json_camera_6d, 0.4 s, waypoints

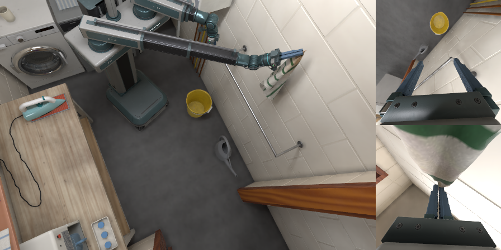R 553 -359 1133, 78 -5 -62, 17 -94 29, 3. L 167 -511 1546, 12 35 93, 33 -89 30, 80. Camera 2547, 11 -27 -96
{"right": {"position": [0.553, -0.359, 1.133], "rotation": [0.598, 0.329, 0.731, 0.167, -0.943, 0.289], "gripper": 0.003}, "left": {"position": [0.167, -0.511, 1.546], "rotation": [-0.935, -0.275, 0.223, 0.333, -0.895, 0.297], "gripper": 0.080}}

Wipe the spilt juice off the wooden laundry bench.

{"right": {"position": [0.553, -0.359, 1.133], "rotation": [0.597, 0.329, 0.731, 0.166, -0.943, 0.289], "gripper": 0.005}, "left": {"position": [0.167, -0.511, 1.546], "rotation": [-0.935, -0.275, 0.223, 0.333, -0.895, 0.296], "gripper": 0.080}}
